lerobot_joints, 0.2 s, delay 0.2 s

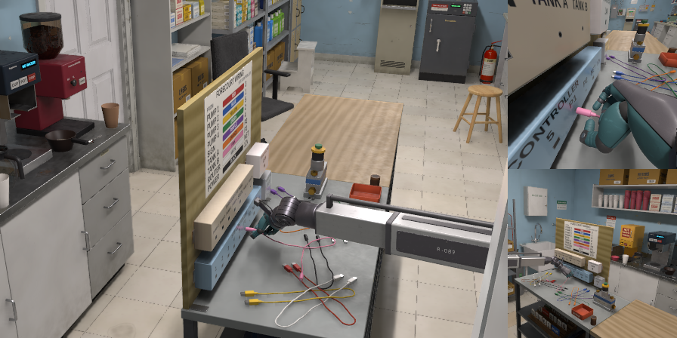R joints 15 85 188 -36 -48 104, 825 -277 56, 60 2 -80, 0 -100 -3, 6, tips 18 30 104, 18 65 105, 6 37 87, -9 31 78, -19 33 70. Torso joints 628. Base. Camera 385 1384 1028, 24 -89 -40, -96 -27 2
{"j1.pos": 14.9, "j2.pos": 85.0, "j3.pos": 187.5, "j4.pos": -36.3, "j5.pos": -47.9, "j6.pos": 103.9, "grip.pos": 7, "thumb_x.pos": 17.7, "thumb_y.pos": 29.6, "thumb_z.pos": 104.1, "index_x.pos": 18.0, "index_y.pos": 65.4, "index_z.pos": 105.0, "middle_x.pos": 6.4, "middle_y.pos": 36.5, "middle_z.pos": 86.9, "ring_x.pos": -8.6, "ring_y.pos": 31.0, "ring_z.pos": 77.7, "little_x.pos": -18.8, "little_y.pos": 32.6, "little_z.pos": 70.2, "t1.pos": 628.1, "forward.pos": 0.0, "left.pos": 0.0, "turn_left.pos": 0.0}

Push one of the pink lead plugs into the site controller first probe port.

{"j1.pos": 14.8, "j2.pos": 85.2, "j3.pos": 187.0, "j4.pos": -36.2, "j5.pos": -48.0, "j6.pos": 103.8, "grip.pos": 1, "thumb_x.pos": 17.8, "thumb_y.pos": 34.1, "thumb_z.pos": 104.2, "index_x.pos": 19.0, "index_y.pos": 61.4, "index_z.pos": 105.0, "middle_x.pos": 5.7, "middle_y.pos": 36.9, "middle_z.pos": 87.4, "ring_x.pos": -8.9, "ring_y.pos": 30.6, "ring_z.pos": 77.0, "little_x.pos": -18.1, "little_y.pos": 32.8, "little_z.pos": 70.7, "t1.pos": 628.0, "forward.pos": -0.1, "left.pos": 0.0, "turn_left.pos": 0.0}
